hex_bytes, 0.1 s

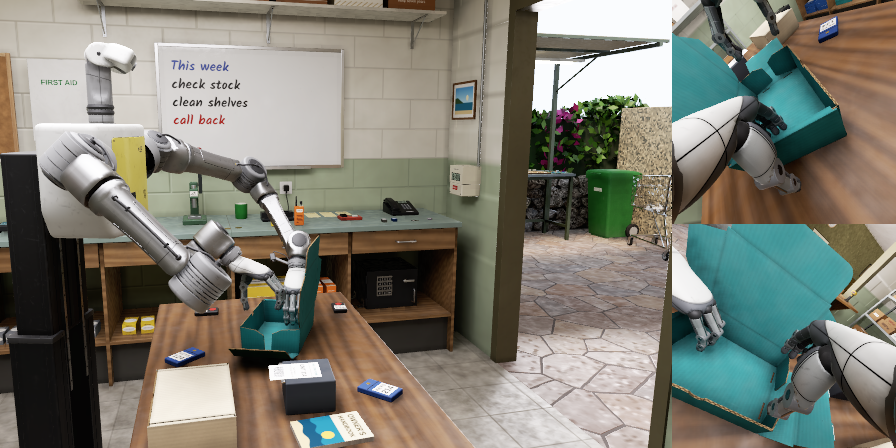R -201 487 1478, 12 99 3, 98 -11 -15, 80, tips 11 3 134, 25 99 135, 6 99 135, -11 98 131. L -140 588 1674, 0 100 2, 2 -2 100, 79, tips 11 -3 134, 25 -98 136, 6 -99 135, -11 -99 131. Base. Camera 619, 0 17 98, 100 0 0

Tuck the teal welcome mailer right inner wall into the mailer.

75985E82D8667D08805768008008008008008008008008008008008008007E481C7E68057D23C5800800800800800800800800800800800800800800800
